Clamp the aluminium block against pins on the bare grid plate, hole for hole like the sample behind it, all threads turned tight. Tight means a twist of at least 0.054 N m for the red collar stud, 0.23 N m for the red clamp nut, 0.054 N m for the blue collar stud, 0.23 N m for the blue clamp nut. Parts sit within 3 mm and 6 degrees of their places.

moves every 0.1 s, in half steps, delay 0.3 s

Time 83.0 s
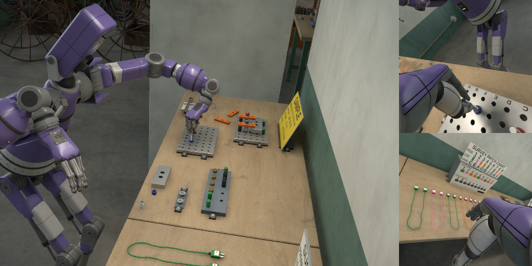C529 R428657470500600500576500435096t515488623i521606624m504606625r487607622e349651470 L510715654501600500582499557000t516462623i517444625m507455563r490457556e464651681

L500498497501598501500
L500498497501562501500
L500498497501522501500
hold
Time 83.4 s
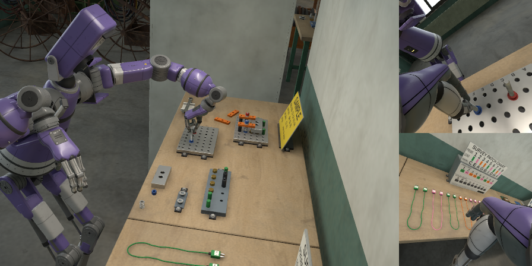C529 R428657470500600500576500435096t515488623i521606624m504606625r487607622e349651470 L510716654501600500598499482000t516462624i517444625m507455563r490457556e470649672

hold
L500498497500496500500t500492498i501509497
L500498497500488500500t500497499i500503499
L499500499500456500500t500501500i500499500
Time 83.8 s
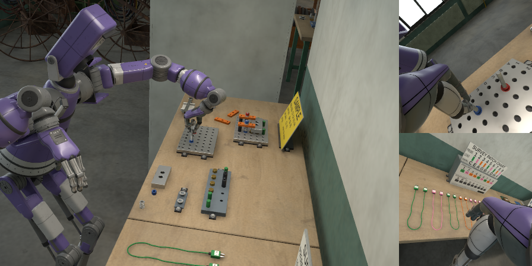C529 R428657470500600500576500435096t515488623i521606624m504606625r487607622e349651470 L510715654500600500596500472000t516462624i517444625m507455563r490457556e470648671

L499500499500422500500i500499500e492506515
L500500500500406500500t500501500i500498500
L501500501499404499500t500502500i500498500
L500500500499404499500t500503500i500497500e466502556
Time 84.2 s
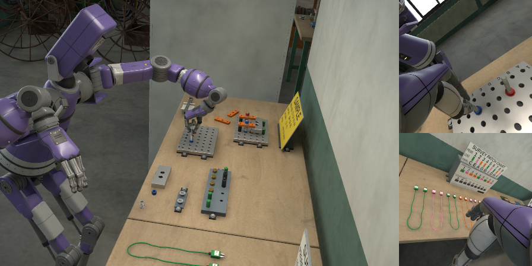C529 R428657470500600500576500435096t515488623i521606624m504606625r487607622e349651470 L510715654500600500600500496000t516464624i517443625m507455563r490457556e470650672

L499498501500402500500
L499500501500404500500t500502500i499498500m500501503r500501502
L499500501499404499500t500502500i499498500m500501506r500501505
L500500500499402499500i499498500m500500506r500501505e429500571
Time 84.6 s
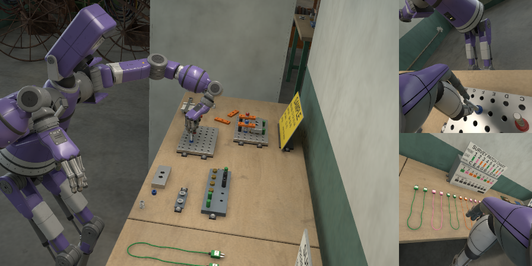C529 R428657470500600500576500435096t515488623i521606624m504606625r487607622e348651470 L510715654500600501576499565004t516467624i517440625m507455563r490457556e465650680

L500500500499404499500i499499500m500500503r500501506
L499500501499404499500m500500502r500501505
L499498501499404499500i499500500m500500502r500501504
L499498499499408499500t500501500
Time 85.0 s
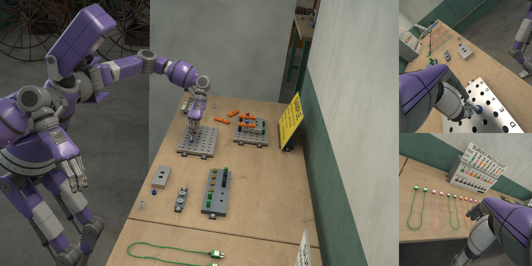C529 R428657470500600500576500435096t515488623i521606624m504606625r487607622e348651470 L510715654500600501512499599007t515469624i516437626m507456569r490459561e451651696

L500500497499418499500m500500502
L501500499499442499500m499500502
L500498500499474499500m499500502
Lm500500502
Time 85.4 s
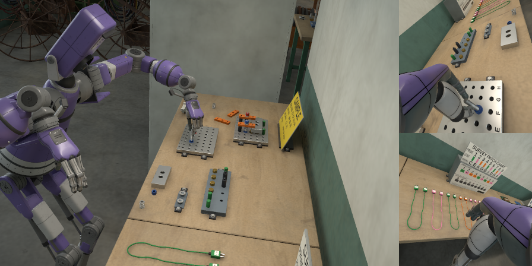C529 R428657470500600500576500435096t515488623i521606624m504606625r487607622e348651470 L510715654500600500439500579008t515470624i515437626m507456571r490460566e433654707

Lm500500502
hold
hold
L500502500
L497502500501500501500
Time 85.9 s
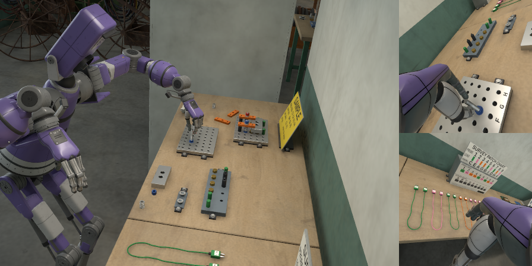C529 R428657470500600500576500435096t515488623i521606624m504606625r487607622e348651470 L510715654501600500431501572008t515470624i515437626m506457574r490460566e431655708

L497502500
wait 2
Lt500498500i501504500
L503500500t500496500i501506500
L501500499499502501500
L500500500500510500500t499497500i500506500
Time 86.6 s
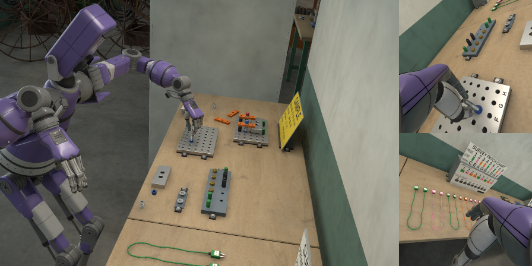C529 R428657470500600500576500435096t515488623i521606624m504606625r487607622e348651470 L510715654500600500431500572008t515470624i515437626m506457574r490460566e431655708

L500500500500536500500t499497500i500506500
L499500501500564500500t500497500i500501499
L501500501500584500500t500496500e555482474
L501502501500592500500t500496500
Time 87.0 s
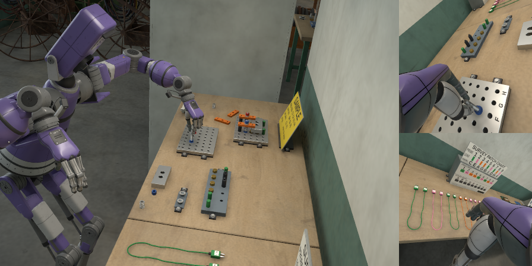C529 R428657470500600500576500435096t515488623i521606624m504606625r487607622e348651470 L510715654500600500440500580001t515465624i516442627m506457574r490460566e433654707

L500498500500596500500t500498499i501508498
L499500499500596500500t501493497i502515496m500500498r500500498e576488442
L501500499500598500500t501487495i503520494m500500497r500500497
L501500501500598500500t501485495m500500497r500500497
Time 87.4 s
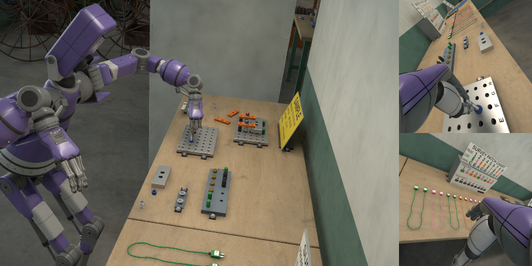C529 R428657470500600500576500435096t515488623i521606624m504606625r487607622e348651470 L510715654500600500503500600000t515463624i516441626m506456574r490460566e447651699

L500500500500598500500i503517493m500500497r500500497e562498427
L501502501501598499500m500500497r500500497
L501502501501596499500t501485494m500500497r500500497
L500500500503598500500m500500497r500500497e532494446
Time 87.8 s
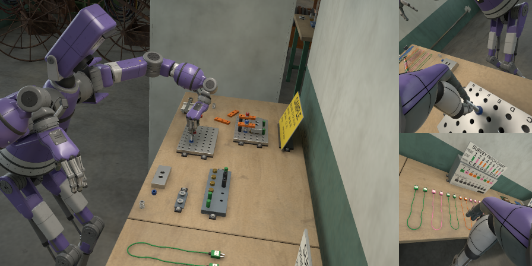C529 R428657470500600500576500435096t515488623i521606624m504606625r487607622e348651470 L510715654500600499564501577000t515463624i516444626m506456571r490460563e459651688

L501500501503598500500
L501500501501596499500i503516494m500500497r500499498e515484471
L501500501501572499500
L501500501501534499500m500500497r500499499
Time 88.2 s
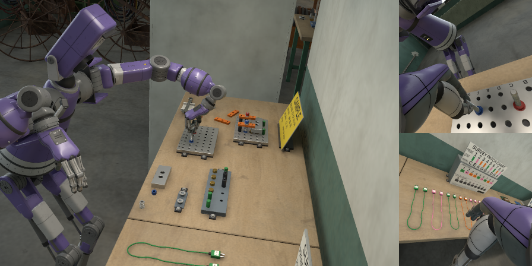C529 R428657470500600500576500435096t515488623i521606624m504606625r487607622e349651470 L510715654499600499599501514000t515464624i516445626m506456567r490460559e468650674

L501500501501508499500
Lm500499498r500499499
Li501512496
Lt501488496m500499500
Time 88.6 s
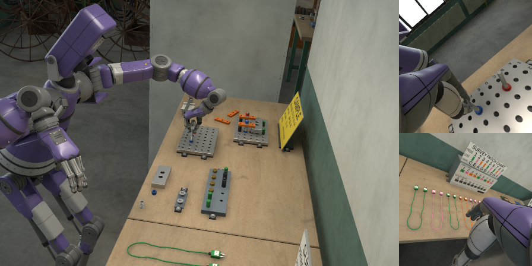C529 R428657470500600500576500435096t515488623i521606624m504606625r487607622e349651470 L510715654499600500596501473000t515463624i517444626m506456564r490459557e470648670

L500500500t500502501i500495501m500503512
Lt500523504i501475503m499492542r500501503
Lt498541501i504459500m499464557r500502506
Lt500542498i505466499m499439546r500503507
Lt501528496i505480497m501446520r500501506
